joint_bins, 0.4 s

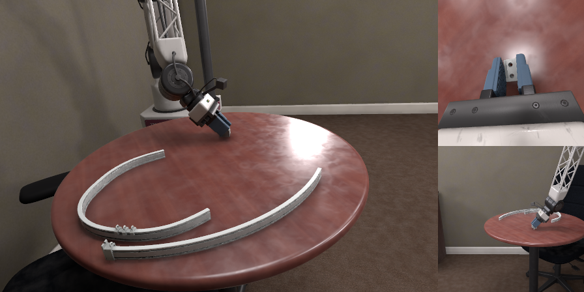R joints -25 18 17 121 -97 -38 -141, 596 396 811, -3 67 -74, 100 4 0, 19. Camera 1381 592 1134, -87 -24 -43, -22 97 -10

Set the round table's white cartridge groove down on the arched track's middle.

135 123 118 128 115 137 163 35
